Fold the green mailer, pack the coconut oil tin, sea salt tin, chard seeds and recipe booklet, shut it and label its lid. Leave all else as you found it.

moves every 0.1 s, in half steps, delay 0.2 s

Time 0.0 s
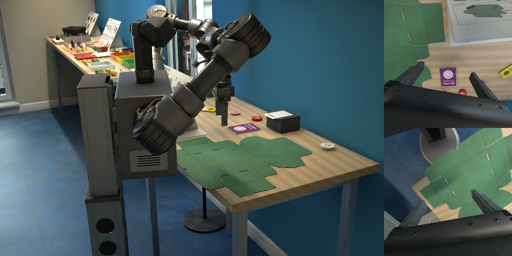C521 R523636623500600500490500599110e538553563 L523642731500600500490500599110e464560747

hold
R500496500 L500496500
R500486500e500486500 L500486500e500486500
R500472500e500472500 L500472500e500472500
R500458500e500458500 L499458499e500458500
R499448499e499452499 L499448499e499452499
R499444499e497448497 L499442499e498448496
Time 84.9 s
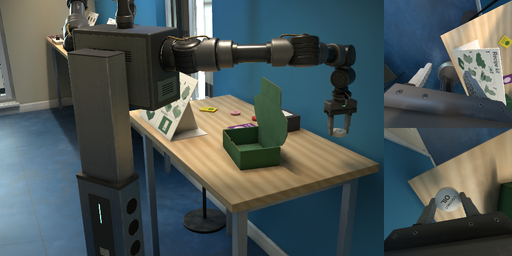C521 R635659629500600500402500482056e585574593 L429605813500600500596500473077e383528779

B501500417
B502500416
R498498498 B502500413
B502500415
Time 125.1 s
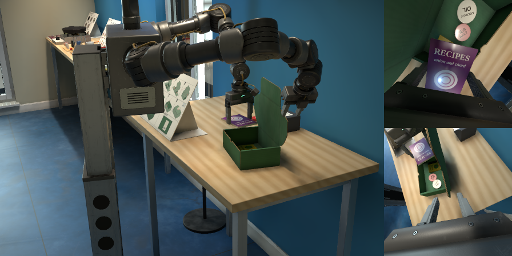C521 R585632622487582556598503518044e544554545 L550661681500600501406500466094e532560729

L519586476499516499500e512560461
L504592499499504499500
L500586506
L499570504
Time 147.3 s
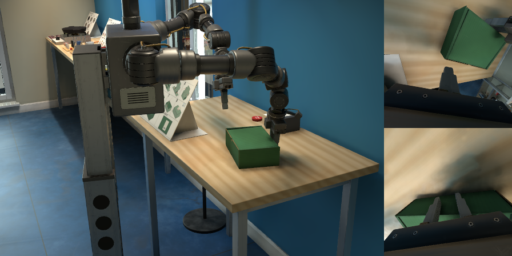C521 R578681667498598520512521403036e555583603 L533651703504594466519466408000e507560779

R448500492e505492485
R446500493
R448500495
R453500495
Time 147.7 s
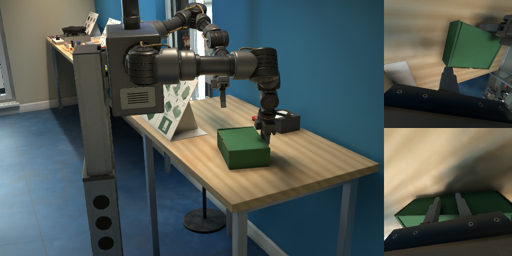C521 R568681666498598521512521403036e555582600 L532651704504594466511465407000e506560780

R468500495
hold
hold
R500500500
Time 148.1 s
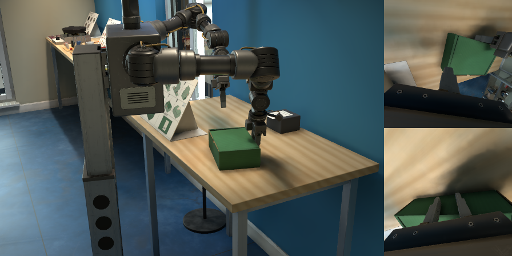C521 R560681665498598521512521403036e556582598 L532651705504594466511465407000e506560780

hold
R508490503
R525472503
R536446515
R532420528503500500500
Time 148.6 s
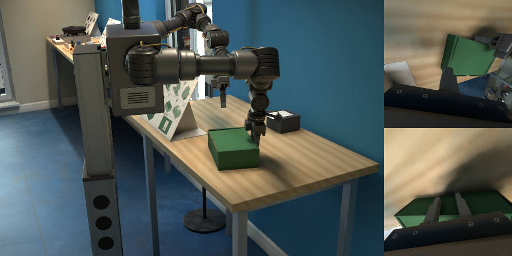C521 R561680665497598521512521403036e556581598 L532651705504594466511465407000e506560780

R527414551513508502500
R530428574528520506500
R534456590542532509500
R536478593552536511500
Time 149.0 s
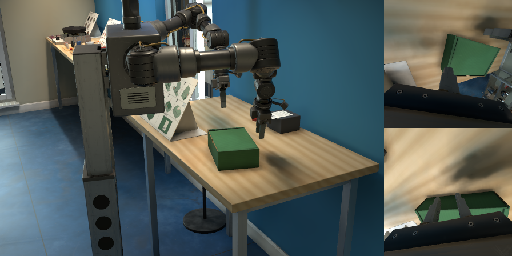C521 R567666672497597525508526404036e555574599 L532651705504594466511465407000e506560780

R536494590555540511500
R535496588558540511500e498588469 L501500499
R535494591558540511500e492590480
R535492591556538510500
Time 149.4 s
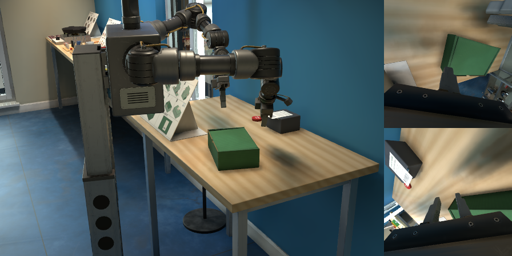C521 R574661690500583556484555418036e556587594 L532651704504594466511466407000e506560780

R535492588556540510500
R535494583556538510500
R534494573551536510500
R529494559541530508500
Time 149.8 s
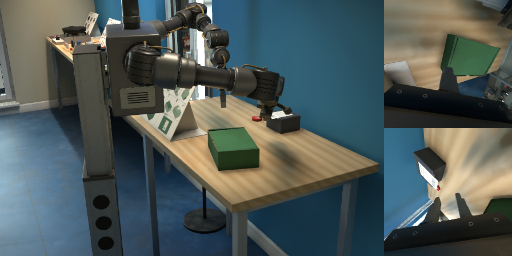C521 R581659707513558580462578450036e552605594 L532651705504594466511465407000e506560780

R519496537527520505500
R508500520516510502500
hold
hold
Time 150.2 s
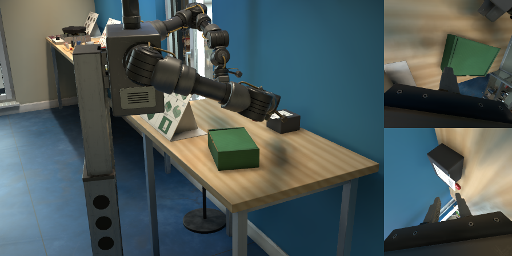C521 R586658717525539589451584477036e548616598 L532651705504594466511465407000e506560780

hold
R501522507504500490500
R504546516509500480500
R505570526510500473500
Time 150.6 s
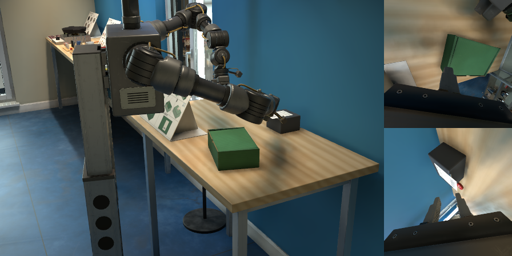C521 R586659717526537589452585479036e547617598 L532651704504594466511465407000e506560780

R511566531512500472500
R511548537509500480500
R512524541
R516504543501500496500
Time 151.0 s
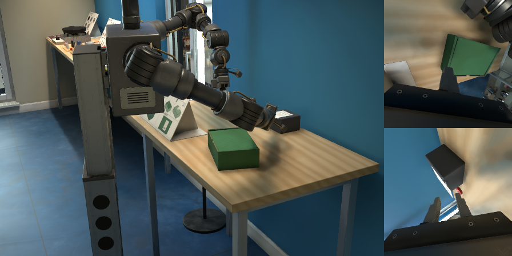C521 R587671723530526592467593484036e539628609 L532651705504594466511466407000e506560780

R513500540
R509500524
R504498510
hold
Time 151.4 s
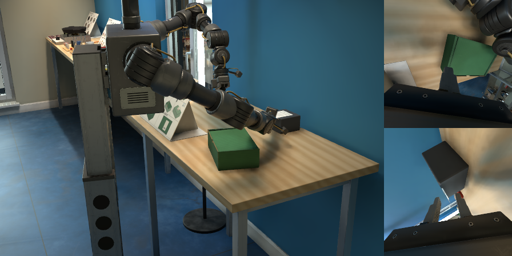C521 R590672731531524592469594486036e534627621 L532651705504594466511465407000e506560780

hold
hold
R500500500500500500464
hold
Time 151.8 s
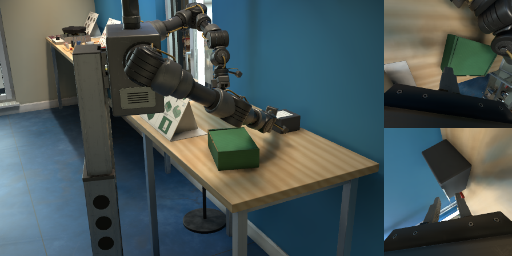C521 R590672731531524592469594486036e534627621 L532651704504594466511466407000e506560780

hold
hold
R499500499
hold
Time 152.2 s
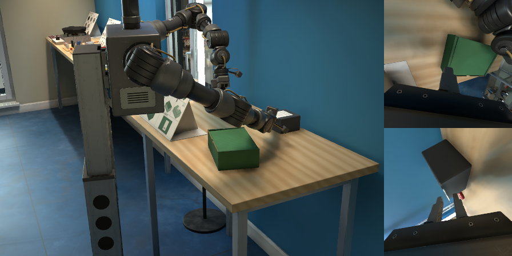C521 R590672731531524592469594486011e534627621 L532651705504594466511465407000e506560780

R496516499
R486514494
R472506488496500504500
R462488484494500506500
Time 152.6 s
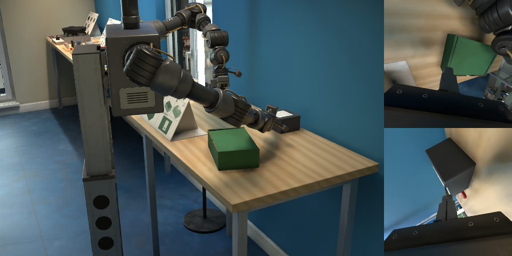C521 R591670731532522592471595488000e535627620 L532651705505594466511465407000e506560780

R462462481494498508500e539476437
R479424487496498510500e548450449
R490396493494500511500
R488392481493502515500
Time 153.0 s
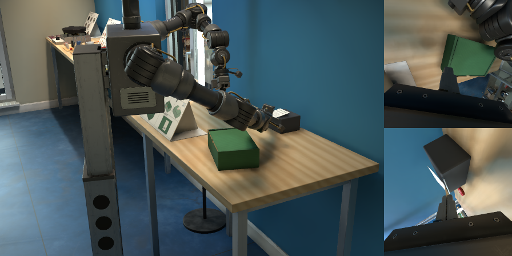C521 R585666728531525592468594486000e541624610 L532651704504594466511465407000e506560780

R477402461493504518500
R460432430494506523500
R447458404494510525500
R440480391492512527500e513482393
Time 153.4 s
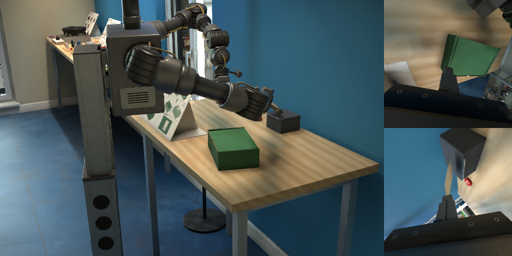C521 R582646724530532590458589482000e549613597 L532651705504594466511465407000e506560780

R439486390491512528500
R438492393491512528500
R437492394492512530500
R436490393494512528500
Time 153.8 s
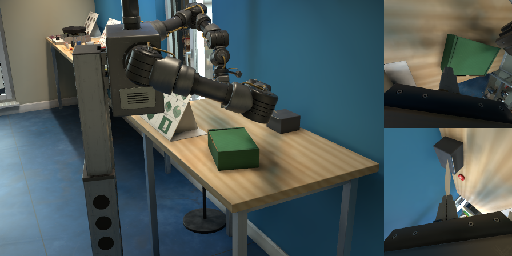C521 R570642703531542586442579482000e551610578 L532651704504594466511465407000e506560780

R436488390492514527500e496462415
R437490388492514527500e495452419
R437490391491512528500
R437492394491512528500
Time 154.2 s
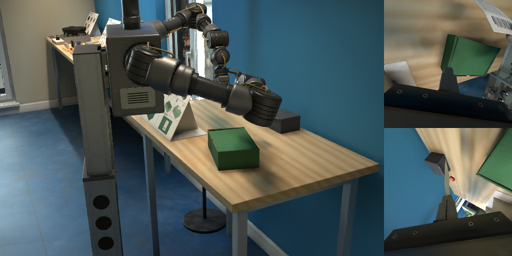C521 R558640683530551581427567485000e549604561 L532651704504594466511465407000e506560780

R440492400492512527500
R449494413494510523500
R460496433495508518500
R478498463497504511500
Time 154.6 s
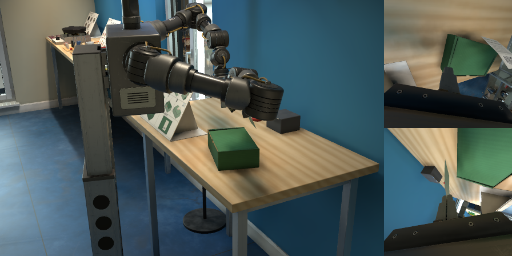C521 R547638663527559576416553489000e547595547 L532651705504594466511465407000e506560780

hold
hold
hold
hold
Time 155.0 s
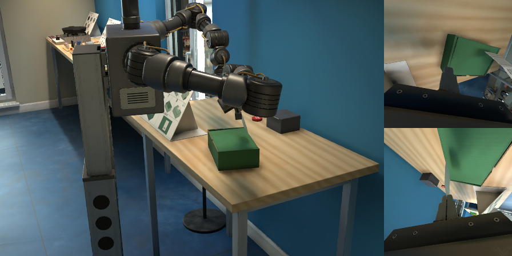C521 R543637656525562574412547491000e546593544 L532651704504594466511465407000e506560780

R499524499
R499546499
R490562498
R480558497
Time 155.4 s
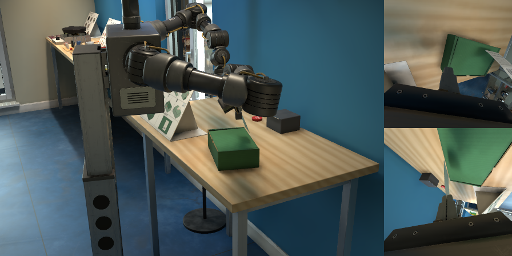C521 R543640656525562574412547490000e544597544 L532651705504594466511465407000e506560780

R465554495
R455546493 L501500496
R453544495e476550495 L510502473499500504500
R459546495e470552492 L522506445500500508500
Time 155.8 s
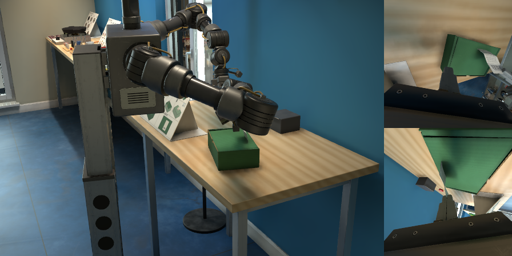C521 R538651655525562574412547490000e540609542 L532651704504594466511465407000e506560780

R470546495e469552491 L534512414498500513500
R479542495e466552491 L540514400500500514500
R487526496500500500500e477532494 L530510427
Re489514497 L512502469
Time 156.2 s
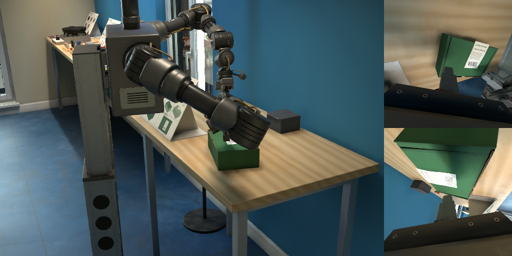C521 R531659655525562574412547490000e534619540 L537652693499594465513465407000e517562767

hold
hold
hold
hold
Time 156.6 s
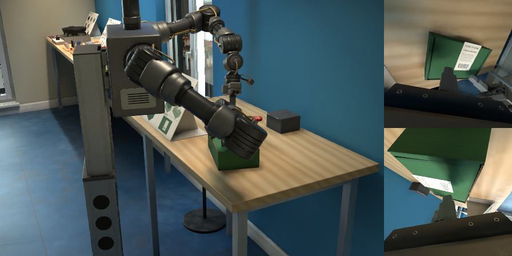C521 R530662654525562574412547490000e533621540 L539653687496594465514466407000e520562763

hold
R516496496506490489524
R530490496512480475500
R547484491519470462500
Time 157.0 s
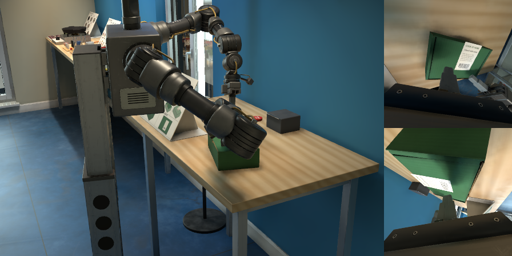C521 R530662654525562574412547490000e532621539 L540653687496594465514466407000e520562763

R555480488524464455500
R561480486525460451500
R560480487525460451500
R558484491525460451500
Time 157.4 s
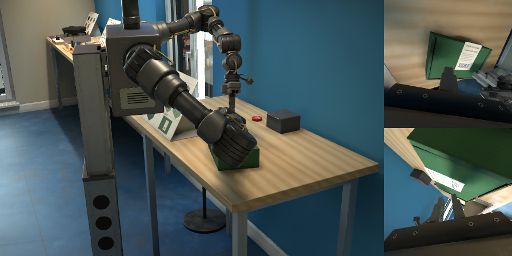C521 R539659653522546586430569481024e522623528 L539653687496594465514466407000e520562763

R558490494525460451500
R558498500526460450500e519498520
R555506505526460452500
R554516510525458451500
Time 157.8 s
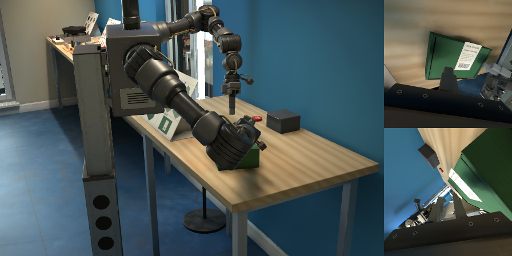C521 R550656651509526596463590479024e522622528 L539653687496594465514466407000e520562763

R552522514525460451500
R551526515524460452500
R544532516524462455500
R528538518518472466500
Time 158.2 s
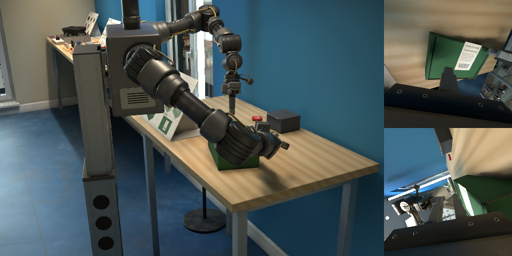C521 R561660653488510599499600490024e531624540 L539653687496594465514466407000e520562763

R507546519510482479500
R488538514504492490500
R480524508501498496500
R476512501
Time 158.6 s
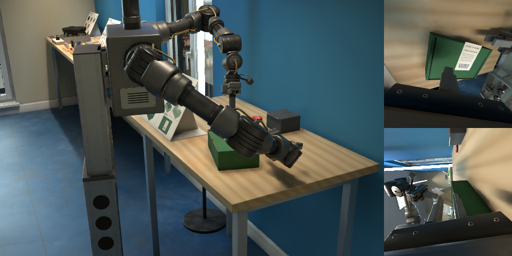C521 R565667656472503596520598502024e537626554 L540653687496594465514466407000e520562763

R476506498
R484502498
hold
hold
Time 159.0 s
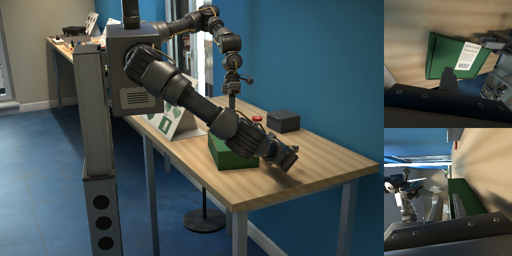C521 R561670657472503596521598503024e535627552 L539653687496594465514466407000e520562763

hold
R499500499500500500476
hold
hold
hold
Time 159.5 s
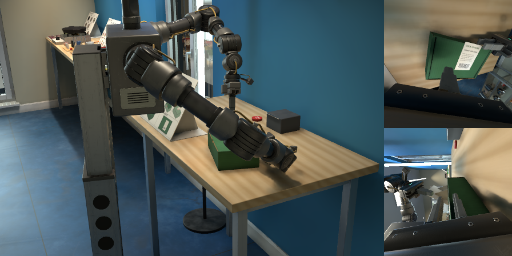C521 R561670657472503596521598503018e535627552 L539653687496594465514466407000e520562763

hold
hold
R499490501500500497500
R496476501500500492500
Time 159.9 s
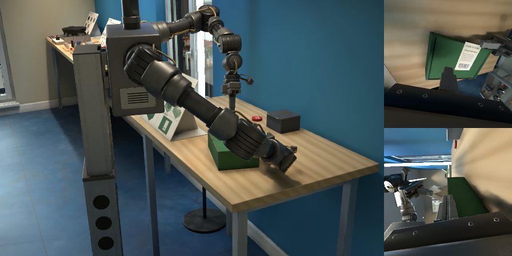C521 R561670657472503596520598503000e535627552 L539653687496594465514466407000e520562763

R494462500502500487500
R489452497502500487500
R483448497502500487500
R479444495502500487500
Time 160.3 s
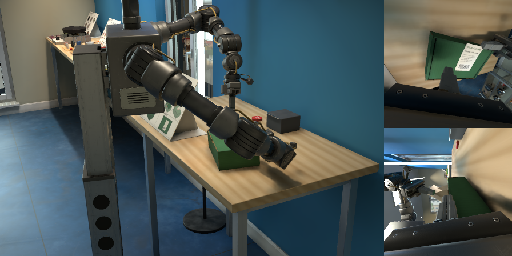C521 R560665657472504596526597503000e535624548 L539653687496594465514466407000e520562763

R472446497502500490500
R468450495502500493500
R465456495
R463462494
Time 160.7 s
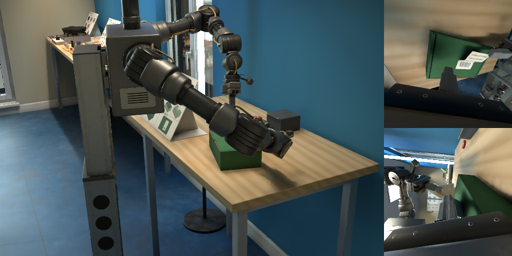C521 R556655656473506596533594503000e535619541 L539653687496594465514466407000e520562763

R470472495
R483486497
hold
R500500500
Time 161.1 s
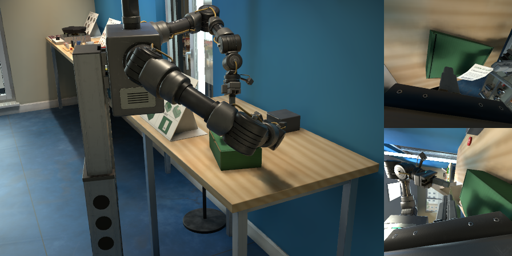C521 R549648655473506596534594504000e533617536 L539653687496594465514466407000e520562763

hold
R500502500
R504516501
R511532503 L497500494
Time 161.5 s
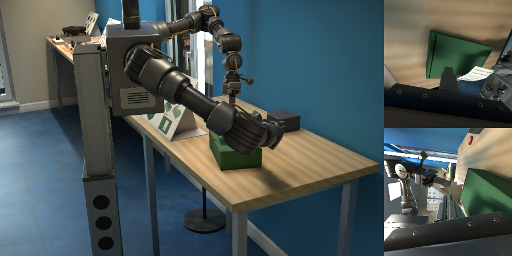C521 R549648655473506596534594504000e533617537 L539653687496594465514466407000e520562763

R514544503 L492508472500500497500
R514546503 L483516442501500496500
R513544502 L471522409502500493500
R511540500 L464526390502500490500
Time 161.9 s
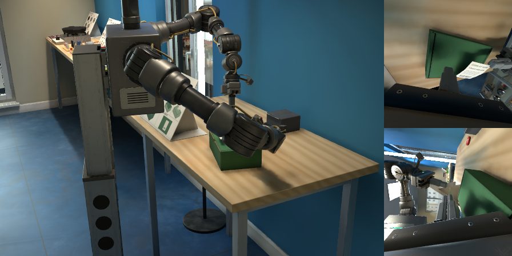C521 R551654656473506596534594504000e533620540 L538654684497594465514466407000e522563759

R510538499 L464532390502500490500e546528398
R507534502 L469538405500500492500e537528403
R504520501 L483546442
R501508501 L493550476
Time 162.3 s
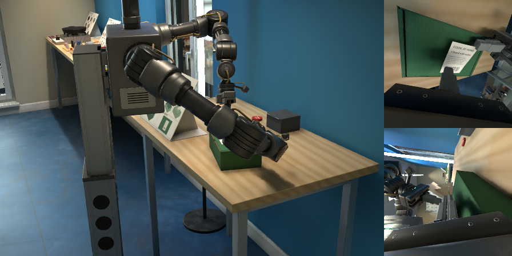C521 R553662655473506596534594504000e533623544 L532659664503594467512467407000e531568741

L501534499
L500516503
hold
hold
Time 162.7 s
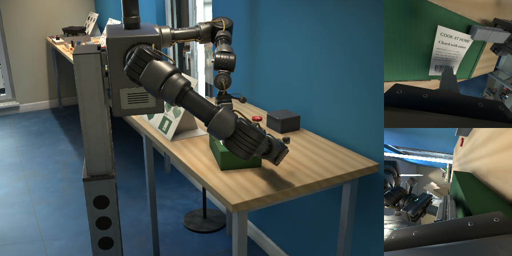C521 R554664656473506596534594504000e533624544 L531667659504594466512466407000e532574737

hold
hold
R500500503500498500513 L499508501
L496518501
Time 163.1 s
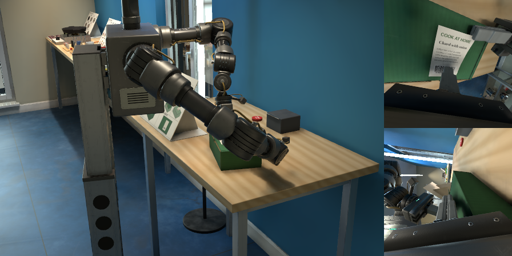C521 R554664656473506596534594504000e533624544 L531667658504594466512466407000e532574737

R500500500 L496522499
L499518499
L501512499
R503500497
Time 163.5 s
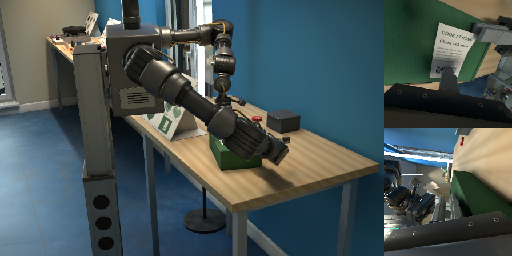C521 R554664656472506596534594504013e534624544 L530670659504594466512466407000e533577737

R513496488
R527492471500502500500
R531484445501504504500
R527476424500506508500
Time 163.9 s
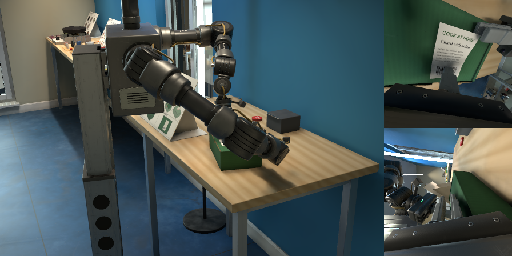C521 R555663654472506596534594504013e534623544 L530671658504594466512466407000e532577737

R520468403501508513500
R518462389501510516500 L500502500
R515462383502512517500 L500490500
R514462387502512517500e452464424 L504476501
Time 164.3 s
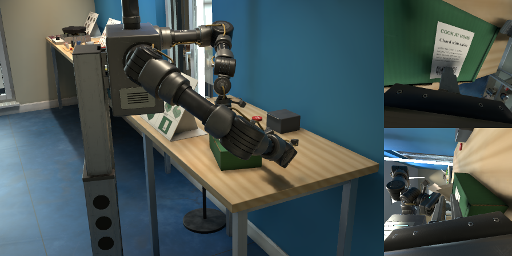C521 R560658639476504597528596503013e528618531 L530671658504594466512466407000e532577737

R510468407501510513500e462470443 L525472503
R507474429501506510500e468476458 L547480508
R504486460 L549500508
R505496485 L537518506
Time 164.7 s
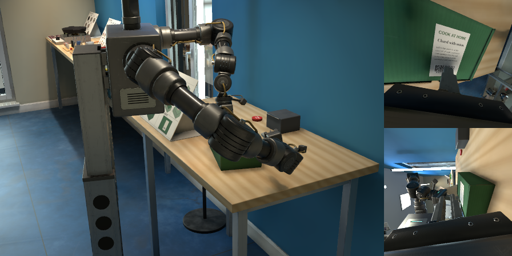C521 R563652619484501599519598502013e520612519 L533667659504594466512466407000e532574738

L517528503
L506524500
L500514500
R497500500 L499504499
